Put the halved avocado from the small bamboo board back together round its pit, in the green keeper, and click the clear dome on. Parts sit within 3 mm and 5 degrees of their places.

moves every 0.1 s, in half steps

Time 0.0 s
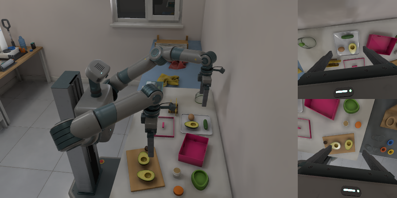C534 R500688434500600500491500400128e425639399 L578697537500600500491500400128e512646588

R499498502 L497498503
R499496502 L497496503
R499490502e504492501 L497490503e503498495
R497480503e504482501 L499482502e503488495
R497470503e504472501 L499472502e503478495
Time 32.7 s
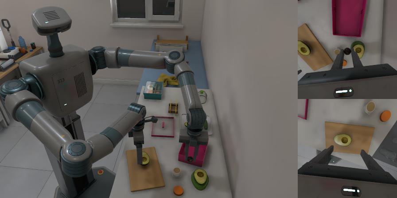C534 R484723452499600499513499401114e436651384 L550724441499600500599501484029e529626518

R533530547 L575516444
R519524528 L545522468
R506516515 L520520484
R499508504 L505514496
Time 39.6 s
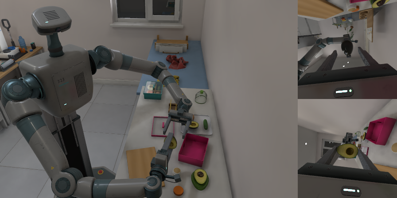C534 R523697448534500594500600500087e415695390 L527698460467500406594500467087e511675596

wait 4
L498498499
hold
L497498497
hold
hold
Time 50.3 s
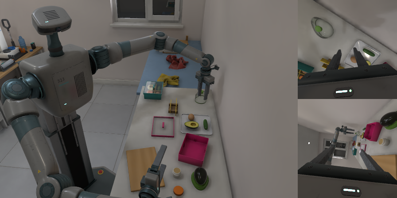C534 R513692420534500594500600500110e407688378 L588717576500600499550499413050e513629612

L526494651502526499500
L526496651502526499500
L525496647502524499500
L520502623501520498500
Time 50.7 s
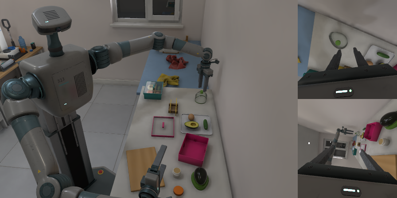C534 R513692420534500594500600500110e407688378 L593717602500600499537499407050e510631616

L514508596501516498500
L507512558502512499500
L505512530
L500510508
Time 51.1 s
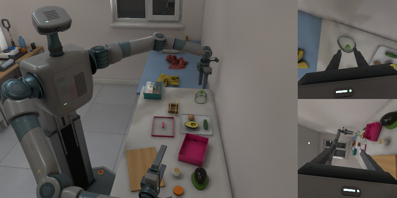C534 R513692420534500594500600500110e407688378 L594719612500600499531499405050e511632615

hold
hold
hold
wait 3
L497496497
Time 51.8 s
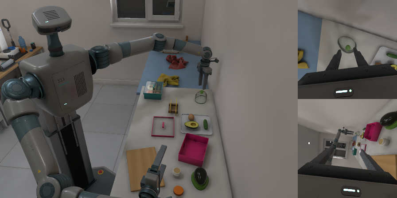C534 R513692420534500594500600500110e407688378 L594720612500600500531500405050e511633614

hold
hold
hold
L499518496
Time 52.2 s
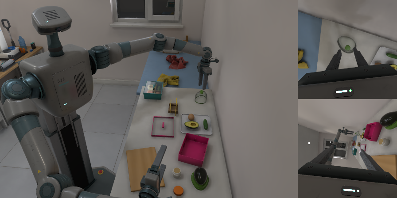C534 R513692420534500594500600500110e407688378 L594720612500600500531500405050e511633614

L501540496
L503558497
L501558498
L499544498
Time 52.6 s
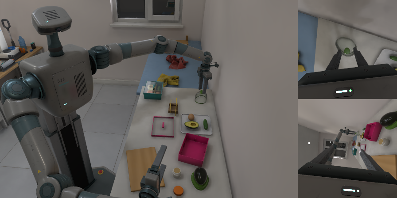C534 R513692420534500594500600500110e407688378 L595730611500600500531500405050e513636611

L496528499
hold
hold
hold
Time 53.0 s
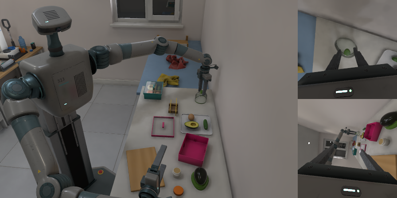C534 R513692420534500594500600500110e407688378 L595732611500600500531500405050e514637610

L498498499499500498467
hold
hold
hold
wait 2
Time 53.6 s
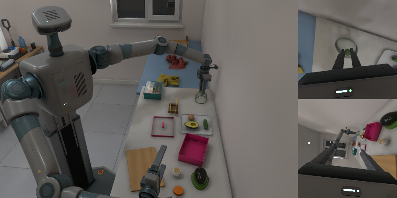C534 R513692420534500594500600500110e407688378 L595733611501600499531499405023e514637610

L496468499e504482499
L495436497500494500500e498470507
L488396489500474500500e487460525
L478378475501452502500
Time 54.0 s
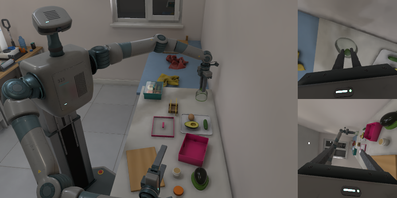C534 R513692420534500594500600500110e407688378 L595724610501600500535499406023e512633613

L458392444501436502500
L441420413501428502500
L426454391501426502500
L421478380500424500500
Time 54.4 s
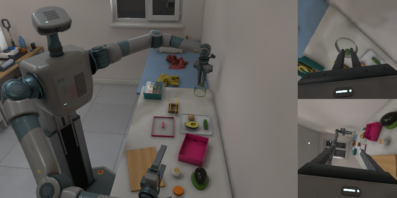C534 R513692420534500594500600500110e407688378 L587710598500600501568500427023e505629621

L421492373498424501500
L423498368498424501500
L432498362499424502500
L443500356499426502500
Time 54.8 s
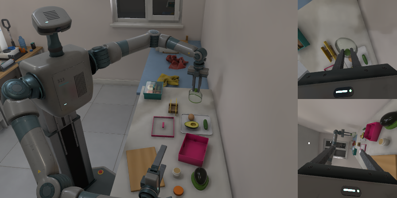C534 R513692420534500594500600500110e408688378 L575709577501600501593500464023e504629622

L454500353499426502500e545486447
L460500351498424501500e550484437
L464498352498424501500e556480427
L465498354498424501500
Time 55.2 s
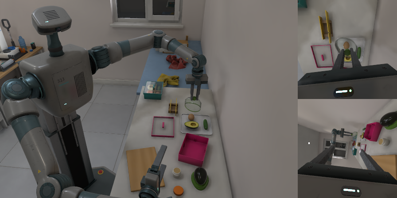C534 R513692420534500594500600500110e408688378 L569709551500600501600500507023e512627613

L467496353498424501500
L467498353500424500500
L467498353500424500500
L467498353500424500500e553488390
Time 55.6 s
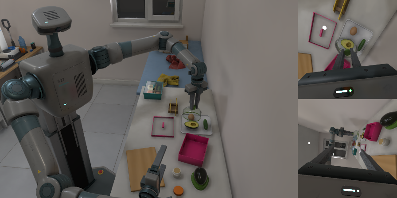C534 R513692420534500594500600500110e407688378 L564709527499600501587500549023e521625598

L467498353500424500500e548486388
L467498353499426498500e545488378
L467498353499426498500e539492378
L467498353499424498500e533494373
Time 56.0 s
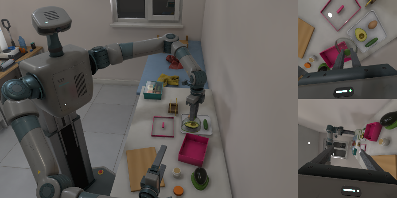C534 R513692420534500594500600500110e407688378 L559709502499600501558500581023e529623579

L469496353498424501500e528496369
L471496352498424501500e522496362
L479496352500424500500
L489498351499424498500
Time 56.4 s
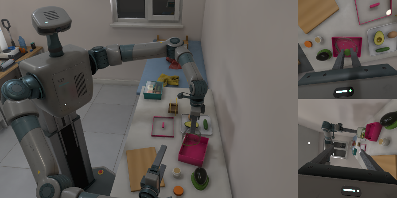C534 R513692420534500594500600500110e407688378 L555709477499600500517500599023e533622557

L502498351499426498500
L513498352499426498500
L519498354499426498500
L523500360499426498500
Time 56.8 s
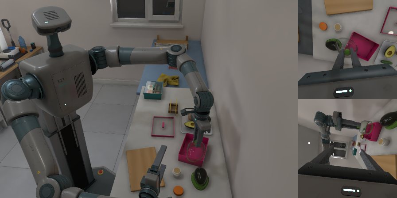C534 R513692420534500594500600500110e407688378 L557709451499600500473499596023e532623531

L521502379499436498500
L516504408499450498500
L510508443499468498500
L506508471
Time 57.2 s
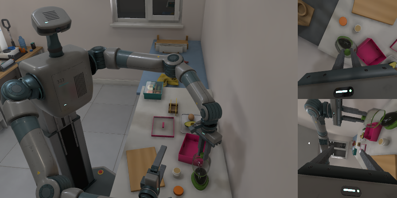C534 R513692419534500594500600500110e407688378 L560711433499600500444499583023e527627511

L503506491
L501502498499498498500
hold
hold
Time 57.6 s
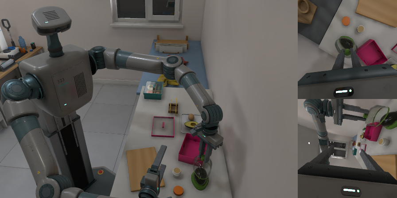C534 R513692420534500594500600500110e407688378 L561712432499600500442500581023e526628509

hold
L497498503
L497500503
L497514503
L497530503
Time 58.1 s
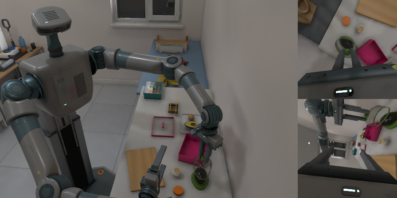C534 R513692420534500594500600500110e407688378 L561713432500600500442500581023e526628509

L497550503
L497562503
L497560503
L497552503
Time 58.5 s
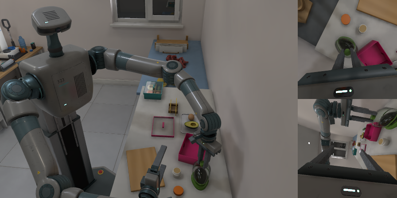C534 R513692420534500594500600500110e407688378 L561723432499600500442499581023e526634508

L497540503
L497530503
L496524501
L498520501
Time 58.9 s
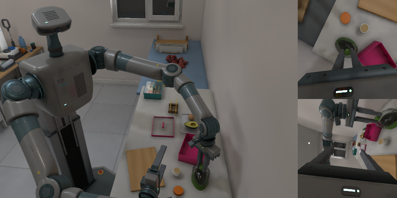C534 R513692420534500594500600500110e407688378 L560729432499600500442500581023e525637507

L499522502
L497522503
L497520503
L497526503
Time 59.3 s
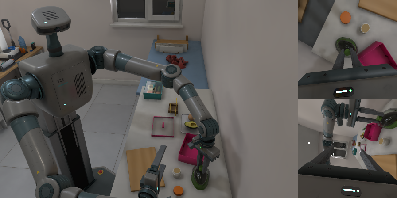C534 R512691420534500594500600500110e407688378 L560730432500600500442500581023e525639506

L499528502
hold
hold
hold
L499518504
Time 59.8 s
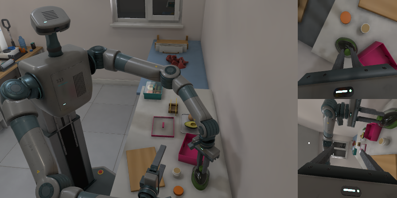C534 R512691420534500594500600500110e408688378 L560731432500600500442500581024e524640505

L499512504
L499504504
L497498505
L497492505
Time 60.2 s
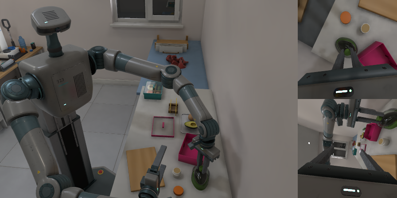C534 R513692420534500594500600500110e408688378 L560731432500600500442500581024e525639506

L497490505
hold
L497490503
hold
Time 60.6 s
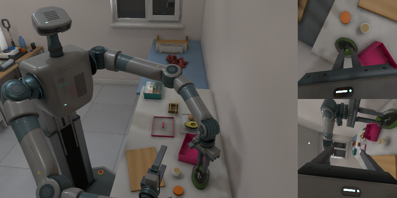C534 R513692420534500594500600500110e407688378 L561730432499600500442500581024e525638507

hold
hold
L498496501
hold
L496500501
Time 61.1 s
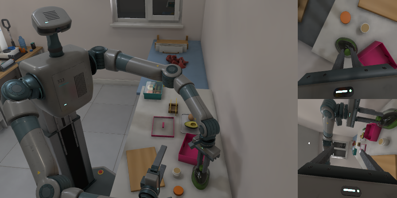C534 R513692420534500594500600500110e407688378 L561730432500600500442500581024e525638507

L496502501
L497504503
hold
hold
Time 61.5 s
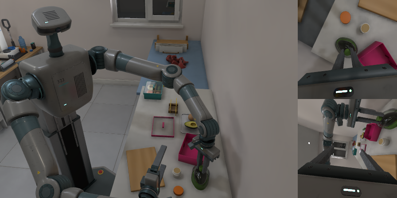C534 R513692420534500594500600500110e407688378 L560731432500600500442500581024e525639507

L499500502500500500522
hold
hold
hold
L496488501
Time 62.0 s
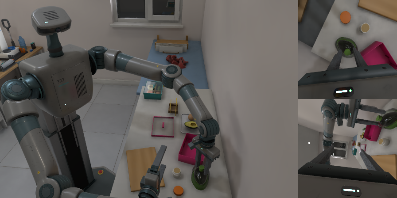C534 R513692420534500594500600500110e407688378 L561731432500600500442500581046e525639506

L497466503
L493434504500500500534
L486404510
L473390521e513428530
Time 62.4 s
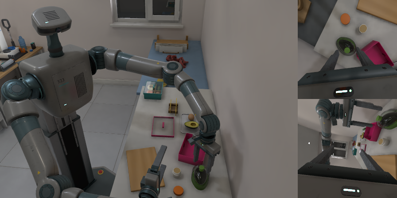C534 R513692420534500594500600500110e407688378 L560722432500600500442500581080e526634509

L458392533
L447410541
L445434541
L456458534
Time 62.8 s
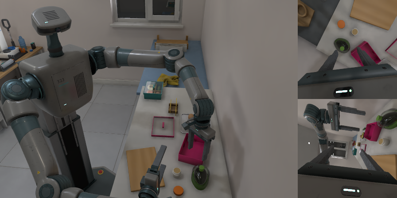C534 R513692420534500594500600500110e407688378 L552706438500600500442501581080e529621519

L469476524
L481488514
hold
L493496504
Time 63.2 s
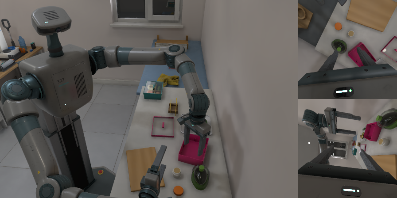C534 R513692420534500594500600500110e407688378 L549703441500600500442500581080e530619523

hold
hold
hold
hold
